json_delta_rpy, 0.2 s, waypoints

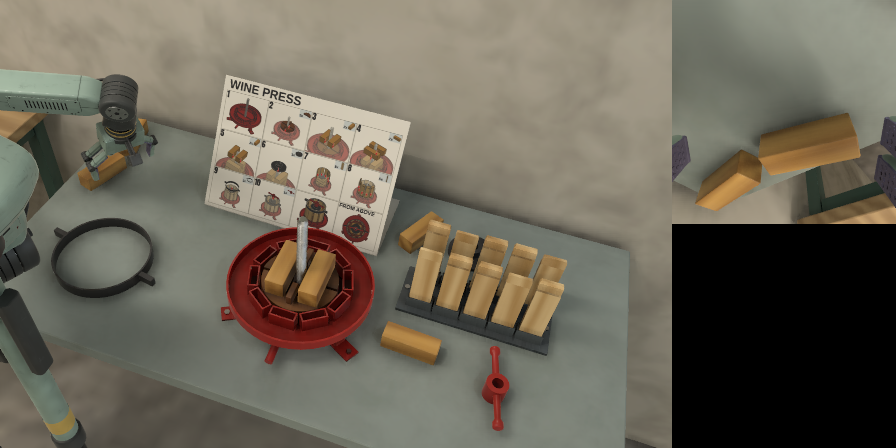R 645 54 93, 22 30 -93, -80 60 0, 120. Base. Camera -263 -708 1068, 67 19 -72, 32 -94 6

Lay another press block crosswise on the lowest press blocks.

{"arm": {"position": {"x": 20.3, "y": 65.1, "z": -8.0}, "rotation": {"roll": 0.4, "pitch": 0.1, "yaw": 19.6}}}
